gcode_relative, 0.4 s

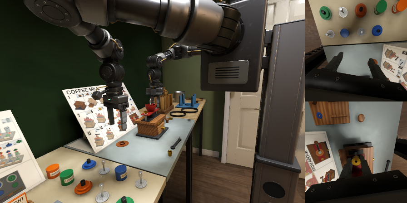R 502 -51 1016, 0 0 -100, -95 -31 0, 24. L 408 351 1031, 0 0 -100, 99 -11 0, 76. Base. Camera -33 698 1227, 58 -79 -19, -81 -59 -4

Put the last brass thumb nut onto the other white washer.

T1 G91 G1 X-0.3 Y-0.3 Z-0.2 A0.0 B0.0 C-50.0 S15.3
